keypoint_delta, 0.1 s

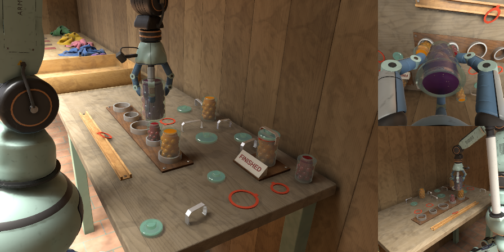R -100 294 865, 1 100 -1, -8 1 100, 65, tips 0 -41 146, 34 20 146, -35 21 146. Base. Camera 491, 1 42 91, 100 -2 0

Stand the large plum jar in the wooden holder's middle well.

R480504551497501517500499488t500527491i466482484m534480484
